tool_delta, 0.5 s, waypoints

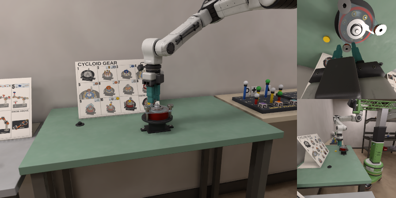R 19 270 940, 0 100 0, -62 0 -78, 33. Base. Camera 389, 0 28 96, 100 1 0

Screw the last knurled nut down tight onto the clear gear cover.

R500500500500500494467 B500500500
